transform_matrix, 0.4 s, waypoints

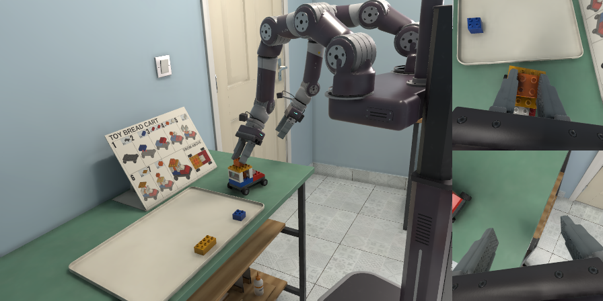R 506 -10 133, 36 45 -82, 73 -68 -5, 94. L 431 297 128, -1 65 -76, 100 2 1, 30. Base. Camera -483 1069 611, 74 -58 -35, -64 -76 -9
right matrix: 0.579 0.732 0.359 0.506 0.578 -0.679 0.452 -0.010 0.574 -0.054 -0.817 0.133; gripper: 0.094
left matrix: -0.019 1.000 -0.009 0.431 0.763 0.021 0.647 0.297 0.647 0.005 -0.763 0.128; gripper: 0.030
base: 0.000 0.000 0.000

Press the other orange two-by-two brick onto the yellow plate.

right matrix: 0.579 0.732 0.359 0.506 0.579 -0.679 0.451 -0.010 0.574 -0.054 -0.817 0.133
left matrix: -0.019 1.000 -0.008 0.431 0.763 0.020 0.647 0.297 0.647 0.006 -0.763 0.122; gripper: 0.000
